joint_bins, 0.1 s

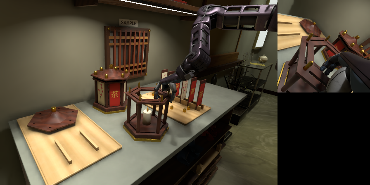R joints 94 14 -128 115 35 -71 124, 454 14 176, 4 3 -100, 100 0 4, 45, tips 12 11 104, 21 68 105, 5 68 105, -8 35 50, -18 33 46. Torso joints 851. Base. Camera 264 618 446, 42 -82 -37, -88 -48 6

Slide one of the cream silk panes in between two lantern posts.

131 129 130 130 131 127 127 142 128 128 128 127 127 128 128 128 128 128 128 130 128 128 130 128 128 128 128
